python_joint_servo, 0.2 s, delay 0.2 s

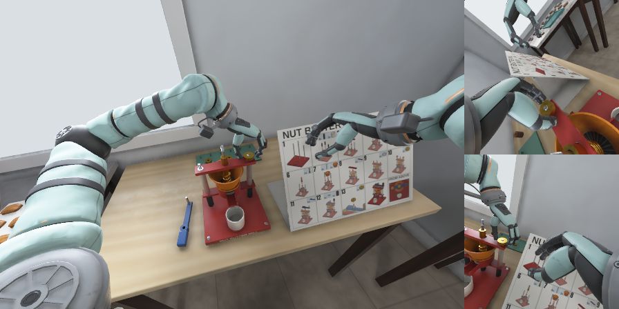R joints 97 57 -56 112 99 -62 77, 490 23 1109, -11 49 -86, 85 49 18, 26, tips 13 20 105, 20 59 105, 6 59 105. L joints 81 79 -47 114 125 -78 21, 486 180 1045, -1 0 -100, -55 84 0, 37, tips 14 -14 104, 17 -63 106, 4 -63 105. Torso joints 193. Base. Head 28 29. Camera 174 43 1324, 66 41 -63, 46 -88 -9
right.servo_j([1.684, 0.991, -0.982, 1.953, 1.731, -1.078, 1.352])
right.gripper.move(0.026)
right.move_thumb(0.013, 0.020, 0.105)
right.move_index(0.020, 0.059, 0.105)
right.move_middle(0.006, 0.059, 0.105)
left.servo_j([1.411, 1.376, -0.825, 1.983, 2.185, -1.364, 0.369])
left.gripper.move(0.037)
left.move_thumb(0.014, -0.014, 0.104)
left.move_index(0.017, -0.063, 0.106)
left.move_middle(0.004, -0.063, 0.105)
torso.move(0.193)
base.move(0.000, 0.000, 0.000)
head.move(0.489, 0.511)

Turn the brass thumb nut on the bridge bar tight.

right.move_middle(0.006, 0.058, 0.105)
left.servo_j([1.410, 1.377, -0.826, 1.988, 2.182, -1.362, 0.373])
left.gripper.move(0.033)
left.move_thumb(0.013, -0.019, 0.104)
left.move_index(0.018, -0.060, 0.105)
left.move_middle(0.003, -0.063, 0.105)
head.move(0.488, 0.512)
